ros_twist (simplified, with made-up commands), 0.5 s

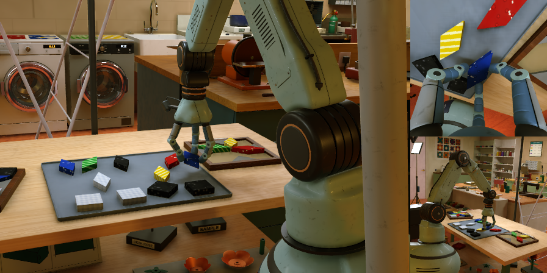R 234 -375 913, -1 1 -100, -87 -50 0, 42, tips 0 -29 147, 24 15 146, -25 15 147. Base. Camera 82 788 1314, 10 -95 -29, -99 -11 4

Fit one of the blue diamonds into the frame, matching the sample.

twist: {linear: {x: -0.142, y: -0.242, z: 0.005}, angular: {x: 0.00, y: -0.01, z: -0.66}}
gripper: {position: 0.027}
thumb: {thumb_x: 0.000, thumb_y: 0.000, thumb_z: 0.000}
index: {index_x: 0.003, index_y: -0.001, index_z: 0.001}
middle: {middle_x: -0.001, middle_y: -0.003, middle_z: 0.001}
cmd_vel: {linear: {x: 0.000, y: 0.000}, angular: {z: 0.000}}
